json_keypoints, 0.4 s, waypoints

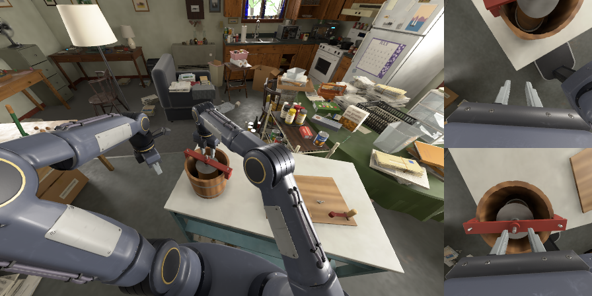R 499 198 272, 1 0 -100, -24 -97 0, 42. L 345 366 303, 0 0 -100, -60 -80 0, 32. Base. Camera 51 22 792, 68 16 -71, 23 -97 0
{"right": {"points": [498.7, 197.6, 392.4, 506.8, 227.8, 272.5, 492.0, 167.9, 272.3]}, "left": {"points": [344.8, 366.4, 423.2, 329.6, 345.4, 303.3, 360.6, 386.8, 303.2]}, "base": [0.0, 0.0, 0.000]}

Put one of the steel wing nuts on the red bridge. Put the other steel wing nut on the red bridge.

{"right": {"points": [501.2, 111.0, 423.0, 500.4, 142.2, 303.1, 503.4, 80.6, 302.9]}, "left": {"points": [365.0, 281.8, 430.7, 347.8, 262.4, 310.8, 382.5, 300.7, 310.7]}, "base": [0.2, 0.1, 0.000]}
